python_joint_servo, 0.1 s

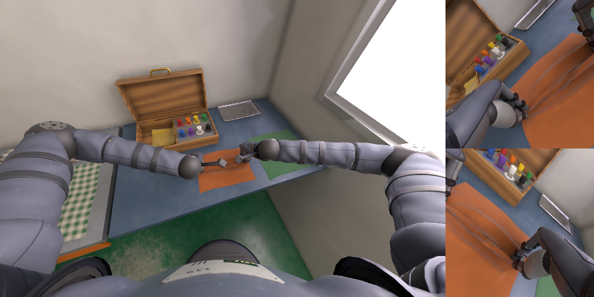R joints 70 42 -99 110 33 -55 66, 513 -101 16, 0 1 -100, 93 36 0, 0, tips 14 37 124, 24 48 125, 7 51 125, -9 41 57, -21 40 51. L joints 80 33 -115 119 30 -79 111, 461 98 15, 0 0 -100, -99 -12 0, 0, tips 16 -39 125, 25 -50 126, 5 -44 122, -10 -41 57, -21 -41 52. Torso joints 687. Base. Head 0 52. Camera 124 0 592, 62 0 -78, 0 -100 0
right.servo_j([1.224, 0.733, -1.720, 1.919, 0.581, -0.957, 1.157])
right.gripper.move(0.000)
right.move_thumb(0.014, 0.037, 0.124)
right.move_index(0.024, 0.048, 0.125)
right.move_middle(0.007, 0.051, 0.125)
right.move_ring(-0.009, 0.041, 0.057)
right.move_little(-0.021, 0.040, 0.051)
left.servo_j([1.401, 0.567, -2.002, 2.078, 0.522, -1.372, 1.930])
left.gripper.move(0.000)
left.move_thumb(0.016, -0.039, 0.125)
left.move_index(0.025, -0.050, 0.126)
left.move_middle(0.005, -0.044, 0.122)
left.move_ring(-0.010, -0.041, 0.057)
left.move_little(-0.021, -0.041, 0.052)
torso.move(0.687)
base.move(0.000, 0.000, 0.000)
head.move(-0.001, 0.901)

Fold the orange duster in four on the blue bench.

right.servo_j([1.235, 0.739, -1.715, 1.932, 0.596, -0.969, 1.150])
right.move_thumb(0.020, 0.077, 0.102)
right.move_index(0.017, 0.029, 0.115)
right.move_middle(0.004, 0.033, 0.114)
right.move_ring(-0.010, 0.042, 0.057)
left.servo_j([1.411, 0.574, -1.995, 2.092, 0.536, -1.382, 1.922])
left.move_thumb(0.021, -0.081, 0.102)
left.move_index(0.017, -0.029, 0.116)
left.move_middle(0.004, -0.033, 0.114)
left.move_ring(-0.011, -0.042, 0.057)
left.move_little(-0.021, -0.042, 0.051)
